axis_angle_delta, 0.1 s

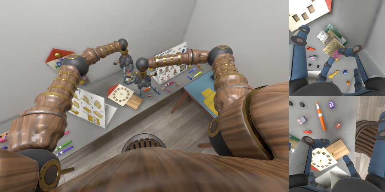R 555 -80 158, 0 0 -100, -87 50 0, 71, tips 0 -45 179, 146 0 158, 0 45 179, -146 0 157. L 849 28 113, 0 1 -100, 32 95 1, 24, tips 0 21 177, 116 0 177, 0 -23 177, -116 0 177. Base. Camera 103 -13 857, 48 -9 -87, -18 -98 0

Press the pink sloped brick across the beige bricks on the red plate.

right position: 0.0 0.0 0.0; thumb: 0.0 0.0 0.0; index: 0.0 0.0 0.1; middle: 0.0 -0.1 0.0; ring: 0.0 0.0 0.0
left position: 0.0 0.1 -0.6; rotation: 0.19 0.87 -0.45 0.1; gripper: 1.0; thumb: 0.0 -2.5 -1.6; index: 0.0 0.0 0.0; middle: 0.2 3.6 -2.4; ring: -0.1 0.0 0.0
base: 0.0 0.0 0.0
